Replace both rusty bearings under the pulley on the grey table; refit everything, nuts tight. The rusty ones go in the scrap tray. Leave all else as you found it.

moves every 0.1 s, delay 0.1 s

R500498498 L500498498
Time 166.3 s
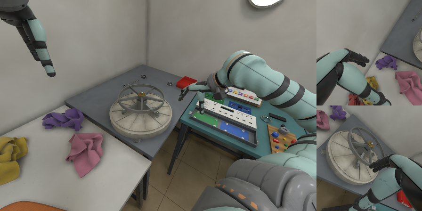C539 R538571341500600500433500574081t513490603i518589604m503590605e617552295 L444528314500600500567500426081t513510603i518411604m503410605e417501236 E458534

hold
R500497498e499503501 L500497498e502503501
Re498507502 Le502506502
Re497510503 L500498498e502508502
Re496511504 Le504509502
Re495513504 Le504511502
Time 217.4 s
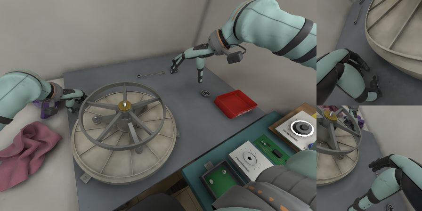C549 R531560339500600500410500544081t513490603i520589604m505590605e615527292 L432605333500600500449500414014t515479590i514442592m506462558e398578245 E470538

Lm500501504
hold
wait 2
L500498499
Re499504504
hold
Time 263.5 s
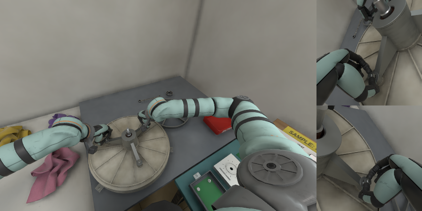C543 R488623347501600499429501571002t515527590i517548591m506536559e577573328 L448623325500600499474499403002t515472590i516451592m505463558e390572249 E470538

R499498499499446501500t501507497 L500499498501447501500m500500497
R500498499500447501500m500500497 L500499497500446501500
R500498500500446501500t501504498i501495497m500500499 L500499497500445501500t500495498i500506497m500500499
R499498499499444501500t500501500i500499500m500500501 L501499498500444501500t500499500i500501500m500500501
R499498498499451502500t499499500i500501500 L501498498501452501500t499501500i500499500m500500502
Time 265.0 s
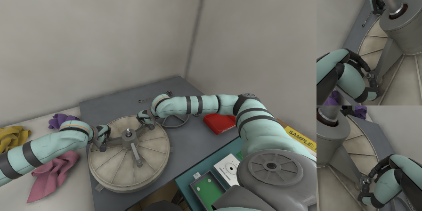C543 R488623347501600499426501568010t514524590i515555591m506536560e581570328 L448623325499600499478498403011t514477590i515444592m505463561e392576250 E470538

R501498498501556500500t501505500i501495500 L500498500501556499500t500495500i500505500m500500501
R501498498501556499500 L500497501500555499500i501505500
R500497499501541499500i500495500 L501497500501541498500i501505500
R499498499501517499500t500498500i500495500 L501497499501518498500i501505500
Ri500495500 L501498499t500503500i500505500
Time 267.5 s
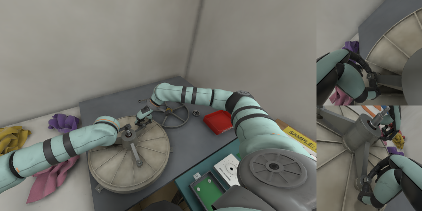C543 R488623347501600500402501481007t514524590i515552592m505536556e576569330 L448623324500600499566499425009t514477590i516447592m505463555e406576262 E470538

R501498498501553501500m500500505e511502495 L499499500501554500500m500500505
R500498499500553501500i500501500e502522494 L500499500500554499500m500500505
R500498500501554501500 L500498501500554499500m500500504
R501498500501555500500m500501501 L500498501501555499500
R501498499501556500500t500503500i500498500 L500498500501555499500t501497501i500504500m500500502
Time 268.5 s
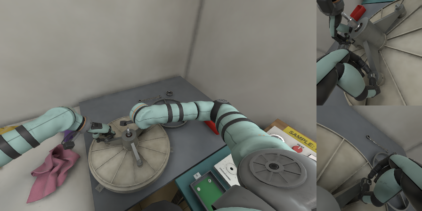C543 R489623347499600500507500600006t514526591i515552591m505536563e563579330 L449623325500600500410500457004t515473591i515450593m505464562e393572253 E470538

R501499499500497499500i500496501 L501499499500496500500t500496497i501506496m500500497
R500499499500477499500i500496500 L499499499500477500500t501492495i501509495
R500499499500455499500i500499500 L498499498499456501500i501507496m500500497e487490489
R500498499500447500500t500503499i500498498m500500499 L499498497500447500500t501492497i501509496m500500497e493501491
R499498499500446501500t500506498i501495497m500500498 L500498497501446500500e501514495
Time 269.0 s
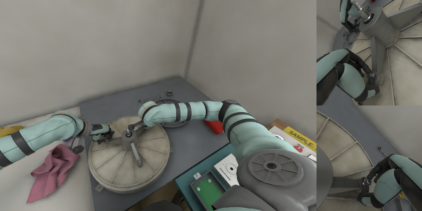C543 R489623347501600500464501593007t515523590i515549592m505536562e570578329 L448623325499600499437498422002t515472589i515451591m506464559e390569250 E470538

R498498498500445501500t501509497i502491495m500500497 L500498498501446500500m500500497
R499499498499444500500m500500497 L499498498501445500500i502509496
R500498499499444501500t501507497i502491495m500500497 L500498498501445500500m500500497
R499497499500446501500m500500497 L500498497501445501500
R499497499500446501500t500503499i500495498m500500499 L500498497500445501500t501496498i500505498m500500499
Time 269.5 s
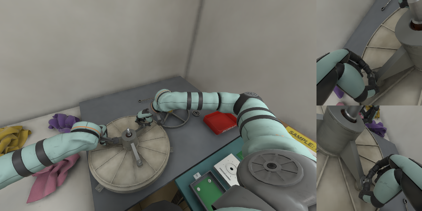C543 R488623347501600500401501515002t515528589i517548591m506536558e582569328 L448623324501600499536499407002t514472590i516452591m506463555e396576254 E470538

R499498498499444501500t500501500i499499500m500500502 L501498497500443501500t500499500i499500500m500500501
R499497498499453501500t500499500i499501500m500500502 L501498498500454502500t500501500i499499500
R499497498499476501500t500498500i500501499 L501498498500477502500t500501500i500498500
R500498499500505500500t500497501i500502499 L500499498500505501500t500502500i500498500m500500501
R501498499501534499500t499497500i499502499 L499499498500534500500t500503500i500498500e479510483
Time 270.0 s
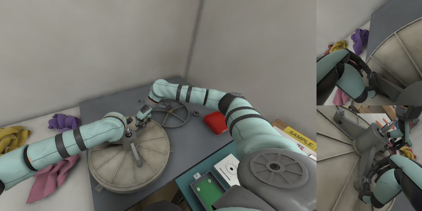C543 R487623347500600500415499447005t515526589i517550592m506536559e571571331 L448623324500600500588500453005t514474590i515450592m506463555e411575265 E470538

R501498499501551499500i499503500 L499498498500551500500t500505501i499495500m500500503
R501498498500555500500t500500499i499502500 L500497499500555500500t500502500m500500504
R500498498500553501500e512498495 L500498501500554500500m500500505
R500499498500552501500i500501500e503518494 L499499501501554499500
R500499500501554501500t500500501i499502500m500500502 L500499500501554499500m500500502
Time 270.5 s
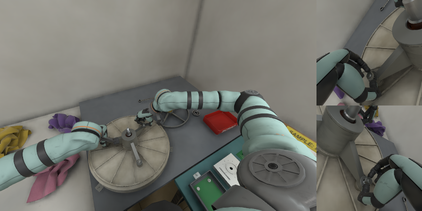C543 R488623347501600499407502536008t514524589i515554591m506536559e581567329 L448623325499600499515499401011t514478590i514445592m506464560e396577254 E470538

R501498500501556501500t500499501 L500498500500555499500m500500501
R501497499501556500500t500501501i499498500m500500503 L500498500500556499500t501498500i501503500m500500501
R500498498501556499500t500504501i500495500 L500497501501556499500t501495500i501505500
R500498498501554499500 L500497501501554499500i501505500
R500498499502536499500t500504500i500495500 L501497500501536498500i500505500
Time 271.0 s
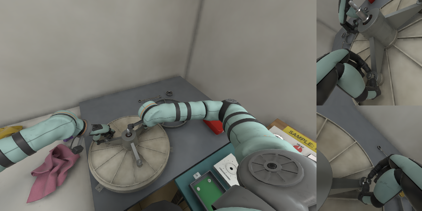C543 R489623347499600499486501599006t514526591i515552592m506536562e570578330 L448623325498600500421499438006t515475590i515448592m506464562e390572250 E470538

Rt500498499i500495500 Li500505500
R501498498500502499500t501498499i501495500 L501498499500502500500t500502500i500501499
R501499498499499499500 Lt500498498i501504497m500500499
R500499499499482499500t501503499i501497498m500500499 L500499499500481501500t500494496i501507495m500500497
R500499499499459499500t501507498i501495496m500500497 L499499498500458501500t501492496e487492489
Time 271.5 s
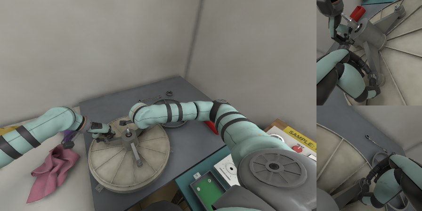C543 R489623347500600500503500600005t515524590i516548592m506536562e562580330 L449623325500600500412500453004t515474590i515451591m506464561e393573252 E470538

R500499498500447500500t501510496i502492495 L499498497500448500500t501491497i502508497m500500497
R500499498500446501500i501492496m500500497 L500498497500447499500t501492497m500500497
R499498499500446501500i501491496m500500497 L500498497501446500500
R499499499500444500500i500491495 L500498498501445500500i500508496m500500497
R500499498500444500500m500500497 L500498498501444500500
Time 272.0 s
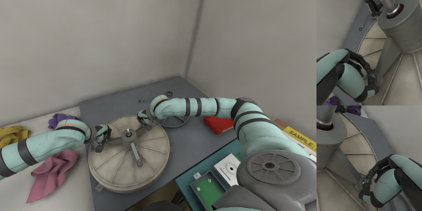C543 R488623347501600500418501558002t515527589i517547592m506536558e580574327 L448623324500600499491499400002t514472589i517452591m506464557e390571250 E470538

R500498499499445501500 L500498497500444501500
R500498500499444501500t500504498i501494497m500500499 L500498497500444501500t501495498i501505498m500500499
R500499499499443501500t500501500i501499500m500500501 L501499497500443501500t500499500i501501500m500500501
R499498498499451501500t499499500i501500500m500500502 L501498498499451502500t499501500i500499500
R499498499499473501500t499498500i500501500 L501498499499474502500t499501500i500499500
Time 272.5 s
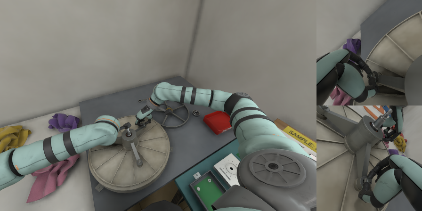C543 R488623347500600501409500458003t515527590i516549592m506536556e575571330 L448623324501600500583499444003t514473590i516451592m506464555e406574263 E470538

R500498499499492500500t499497500i500501500 Lt499502500i500498500
R500498498t499497500i500502499 Lt500503500i500498500
Rt500496500i500506499m500500501 Lt500505501i500494500m500500502
Rt500499500i499507499m500500503 Lt500503500i499495500m500500504
R500498499500501500500t500500501i499504500m500500504 L500499498500501500500t501501500m500500505
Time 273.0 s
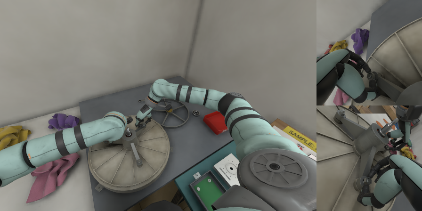C543 R488623347500600500417500445010t514522590i516554591m506536558e571572331 L448623324500600500589500455010t513477591i515446592m506464557e411572267 E470538

R500499499500520500500 L499499498500520500500t501499500
R500499499500544499500 L499499499500543499500e472514476
R501498498501554499500 L499498499500553499500m500500501
R501497498501553500500 L499497499501554500500
R501498498500553501500m500500501e508502496 L500498500501554500500
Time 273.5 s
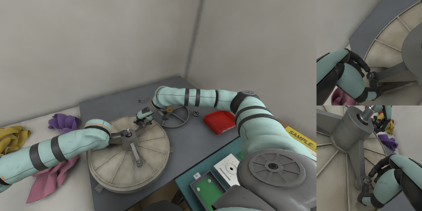C543 R488623347502600500400502506011t514523591i515556591m506536562e579568329 L448623324500600499546499411011t514477591i515444592m506464562e401576259 E470538

R500499499501553501500 L500499501500554499500
R500498500501554501500 L500499501500554499500
R501498501501555500500 L500498500501555499500
R501498500501556500500t500504500i500496500 L500497500500556498500t500496500i500505500
R500498498501556499500t500505500 L500497500500555498500
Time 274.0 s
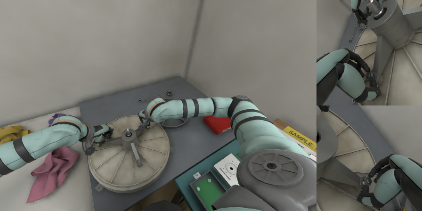C543 R489623347500600499453501588011t514523591i515556591m506536563e577573329 L448623325498600499446498416010t514477591i515444592m506464562e390572249 E470538

R500498498501549499500i500495500 L502497501501548498500t500496500i500505500
R500498499502527499500i500495500 L501498500501527499500i501505500
Rt500497500 Lt500502500i501505500
R501498499500501499500i500495500 L501497498500501500500t500502499i500501499
R501498499500494499500i501495500 L501498498500494500500t501498498i501504497m500500499
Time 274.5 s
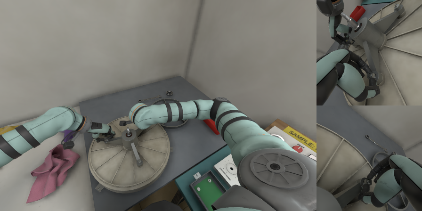C543 R489623347499600500508500600005t514525591i515550592m506536563e562578331 L449623325500600500410500457005t514474591i515451593m506464562e393572253 E470538

R500499499500472499500t501503499i501498499m500500499 L499499499500472501500t501493496i501507495m500500497
R500499499499453499500t501507497i501496496m500500498 L498499499500453501500t501492496i501508495
R500498498500446500500t501510496i501493495m500500497 L499498497500447500500t501492497i502508496m500500497e494502491
R499498499500446501500m500500497 L500498497501446499500m500500497e503517496
R499499499500446501500i502491496m500500497 L499498498501446500500
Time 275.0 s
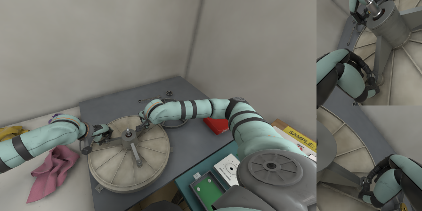C543 R488623347501600500442501581002t515528590i515548591m506537560e575575328 L448623325499600499458498409002t514472589i516452591m506464558e389570249 E470538

R499498499500446500500m500500497 L499498498501447500500m500500497
R499498499499447501500 L500498497501447501500i500508496
R499498499499447501500m500500497 L500498497500446501500
R499498499500446501500t501504499i500495498m500500499 L501498497500445501500t501497499i500505498
R499498498499443501500t501500500i499500500m500500501 L501498497500444501500t499500500i501500500m500500501
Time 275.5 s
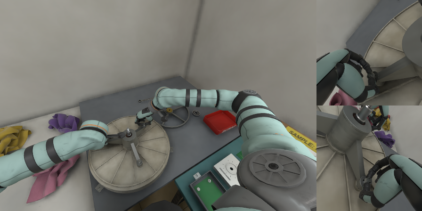C543 R488623347501600500400501493002t514528590i517548591m506537556e580567329 L448623324501600499557499418002t514472590i517452591m506464555e400576257 E470538

R499498498499455501500t500499500i500501500m500500502 L501498498500456502500t500501500i501499500
R499498499500479501500t500498500i500501500 L501498499500480502500t500502500i500499500
R500498499500508500500t499498500i500502499 L500498498500508501500t501502500i500498500
R501499499500536499500t499497500 L499499498499536500500t500503500i499497499
R501498499500551499500i500503500 L499499499500551500500t500504500i500496500e468508474
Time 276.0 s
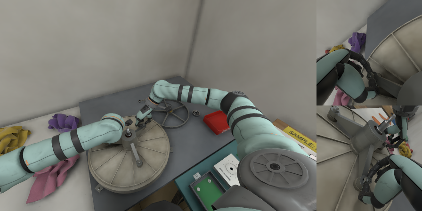C543 R488623347500600500409500459006t514525590i516551591m506537558e572570330 L448623324500600500581500442006t514475590i518450591m506464556e410576264 E470538

R501497498501553500500t500499500i500503500 L500498499501553500500t500501500i499496500m500500502
R501498498501552501500e512498495 L500498500500552500500i498497500m500500504
R500499498500552501500i500502500m500500501e503518495 L500499500500553499500i498498500m500500505
R500499499500553501500i499502500m500500503 L500499500500554499500i498499500
R500498500501555500500m500500503 L500499500500555499500m500500502
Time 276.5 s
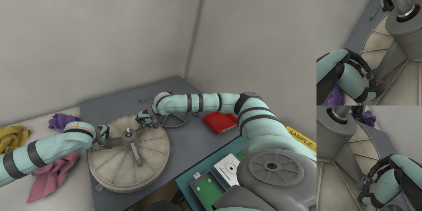C543 R488623347501600499416501555010t514523590i516555591m506537558e581568328 L448623324499600499494499400010t514477590i516445591m506464560e393576252 E470538

R500497500501556500500t501502500i499498500m500500504 L500498500500555499500t501498501i499502501m499500502
R501498499501556500500t501505500i500496500 L500497500500555499500t501496501i500504501
R501498498501554499500i500496500 L501497500500554498500t501496500i500505500
R500497499502536499500t500500501i500495500 L502497500501537498500t500497500i500506500
Rt500497500i500496500 Lt500501500i500501500
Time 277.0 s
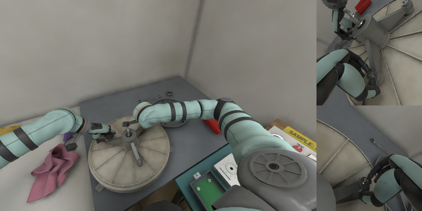C543 R489623347499600499502501600005t515526590i515552591m506536563e566578331 L449623325500600500412500452005t515474591i515448592m505464562e392572252 E470538

R501498499500503499500i500496501 L501498499500502500500t500499499i500503498m500499499
R501499498500499499500i500495500 L501498499500499500500t500495497i501506496m500500498
R500499499500481499500t500501500i500499500 L500499499500481501500t501492496i502508495m500500497
R500499499499459499500t500504499i501497498m500500499 L499499499499458501500e488491489
R500499498499448500500t500508497i501494495m500500497 L499498497500449500500t501492496i501508497m500500497e491497490
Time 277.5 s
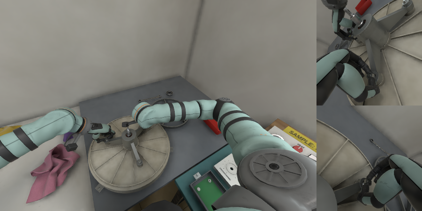C543 R489623347500600499487501599006t515524590i515548592m506536563e565578330 L449623325499600500421499439002t514473590i516451590m505464560e392572251 E470538

R500498499500446501500t501509496i502492494 L500498497501448500500t501492497e500512494
R499498499500445501500i502492495m500500497 L500498498501446500500m501500497
R499498498500444500500t501507497i502491496m500500497 L499498498501444500500
R500498498500444501500 L500498498500444500500m500500497
R499497499499446502500m500500497 L500498498500446500500
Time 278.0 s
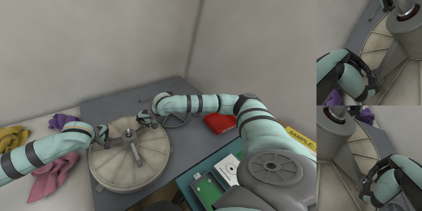C543 R488623347502600500408502539002t515528589i517548591m506537558e581570328 L448623325500600499512499401002t515472590i515451591m506464556e393575251 E470538

R499497500499447501500 L500498497500446501500
R499497499500444501500 L501498497500444502500m500499498e538498530
R499496498499449501500i500490495m500500498 L501498498499450502500e534485530
R500496498499471501500 L501496498500471501500
R500495499500491501500 L500496498500491501500
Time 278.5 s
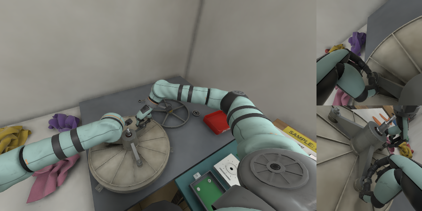C543 R487623347500600500415500447002t514528589i519547592m506537555e572570331 L448622324500600500588500453002t515472590i515452591m505463553e410575265 E470538

R500496499t502505498i498492495m500501498
Rt502507498i498491494
Rt502505498i498492495
Rt502502500i498495497 L500498499
R500498499500499499500t502503499i498494497 L500497499500499500500
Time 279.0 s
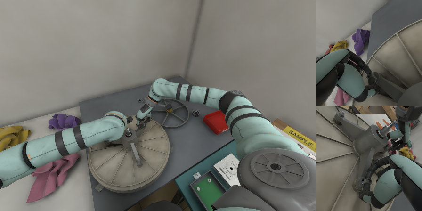C543 R487622347499600500417499444003t515527590i517547592m506538553e571570332 L448622324500600500590500456002t515472590i515452591m505463553e411573267 E470538

R500495499500496500500t502505498 L502495498500496500500e503489505
R500492499500493500500t501506497i501493496 L505495497499495500500e508441518
R501487497500494500500t501507497i502492495 L501490499499495500500e512418519
R504483495500499500500t500506498i501493496 L497482500500496500500e509446508
R509487487500505500500t500503499i500496498 L498484508500500500500t501493497i502510495m500499500e503483501
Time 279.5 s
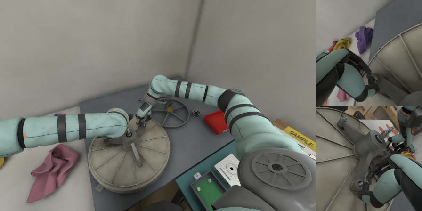C543 R488618346500600500422500438003t516527590i517547592m506538553e570569332 L449619324499600500593501462002t515471589i515451592m505463553e415552272 E470538

R516498476500510500500 L497494518500505499500e502506501
R517509475500510500500 L496502526500508499500
R512516481500508500500t501505498i501495497 L497506531500510500500
R507520488i501494497 L498511526501508500500e508526502
R503521495499501500500t500505498i501495497 L498517515501505500500
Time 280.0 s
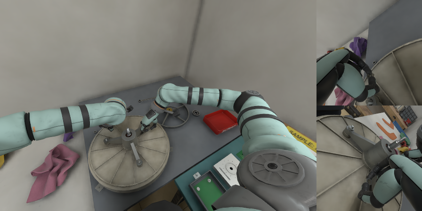C543 R495622337500600500413500451004t516526590i515547592m506538553e581567328 L447618337500600499588500452002t515472590i515452592m505462553e417552274 E470538

R500517498t500503499i501496498 L498519506
R499511498 L499517500501501500500
R500505498t500501499i500498499 L500514498
Rt501500500i499500500 L500509498
R500499499t500499500i500501500 L500504498t500496499i501504498
